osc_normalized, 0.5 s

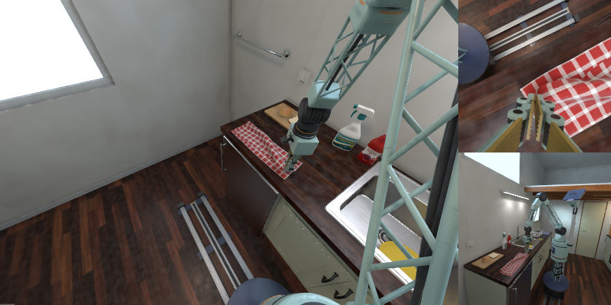R 627 116 227, 0 0 -100, 95 32 0, 2. Base. Head 19 48. Camera 54 235 907, 63 21 -75, 32 -95 0

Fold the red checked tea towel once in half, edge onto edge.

[-0.022, -0.018, -0.124, 0.000, 0.000, -0.033, 1.00, 0.000, 0.000, 0.000, 0.000, 0.000]
